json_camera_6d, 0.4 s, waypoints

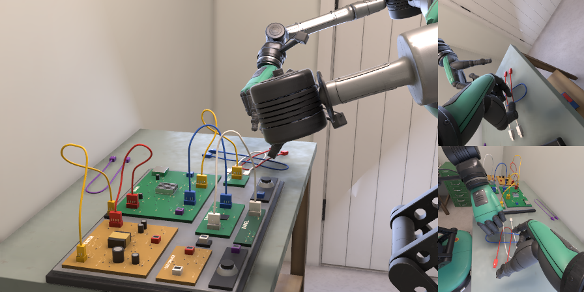R 122 -58 1503, 26 96 1, -75 21 -62, 66, tips 15 -8 124, 15 102 125, 6 43 75, -10 40 66, -21 39 60. L 117 22 1422, -41 82 39, -27 30 -91, 4, tips 18 -33 106, 18 -61 108, 6 -43 74, -10 -40 66, -21 -39 60. Base. Camera 514, 0 -95 -32
{"right": {"position": [0.122, -0.058, 1.503], "rotation": [0.601, -0.159, -0.783, -0.754, 0.211, -0.622], "gripper": 0.066, "thumb": [0.015, -0.008, 0.124], "index": [0.015, 0.102, 0.125], "middle": [0.006, 0.043, 0.075], "ring": [-0.010, 0.040, 0.066], "little": [-0.021, 0.039, 0.060]}, "left": {"position": [0.117, 0.022, 1.422], "rotation": [0.873, 0.477, -0.100, -0.271, 0.304, -0.913], "gripper": 0.004, "thumb": [0.018, -0.033, 0.106], "index": [0.018, -0.061, 0.108], "middle": [0.006, -0.043, 0.074], "ring": [-0.010, -0.040, 0.066], "little": [-0.021, -0.039, 0.060]}, "base": [0.000, 0.000, 0.000]}

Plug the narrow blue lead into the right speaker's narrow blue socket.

{"right": {"position": [0.096, -0.016, 1.476], "rotation": [0.823, -0.265, -0.502, -0.426, 0.297, -0.855], "gripper": 0.066, "thumb": [0.015, -0.008, 0.125], "index": [0.015, 0.102, 0.125], "middle": [0.006, 0.043, 0.075], "ring": [-0.010, 0.040, 0.065], "little": [-0.021, 0.039, 0.060]}, "left": {"position": [0.117, 0.022, 1.422], "rotation": [0.874, 0.476, -0.101, -0.272, 0.304, -0.913], "gripper": 0.004, "thumb": [0.018, -0.034, 0.106], "index": [0.018, -0.061, 0.108], "middle": [0.006, -0.043, 0.075], "ring": [-0.010, -0.040, 0.066], "little": [-0.021, -0.039, 0.060]}, "base": [0.000, 0.000, 0.000]}
